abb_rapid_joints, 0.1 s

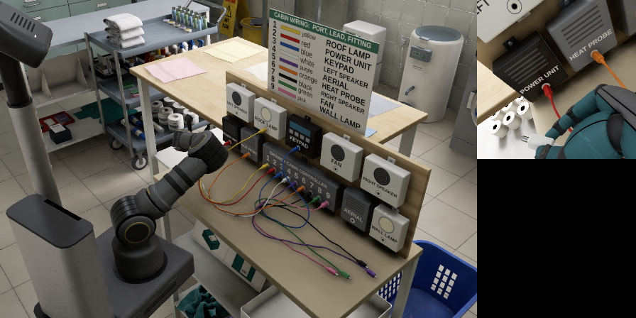R joints 32 58 69 107 51 -40 12, 601 219 134, 53 77 -36, 61 -64 -47, 1, tips 13 30 104, 13 50 105, 6 38 54. Torso joints 574. Base. Camera -546 -762 1054, 68 48 -56, 57 -82 -1
MoveAbsJ [32.4,57.7,69.1,107.2,51.4,-40.0,12.1], vmax, fine, tool0;
g_MoveTo 1.1;
Set_thumb [13.4,30.2,104.2];
Set_index [13.2,50.1,105.2];
Set_middle [5.9,37.7,54.1];
Set_torso [574.0];
Set_base [0.0,0.0,0.0];

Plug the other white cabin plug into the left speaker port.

MoveAbsJ [33.3,57.4,74.2,102.3,65.3,-45.3,15.9], vmax, fine, tool0;
g_MoveTo 0.0;
Set_thumb [14.4,41.0,100.3];
Set_index [14.9,39.4,101.6];
Set_middle [5.8,38.1,53.4];
Set_base [0.1,-0.1,0.0];
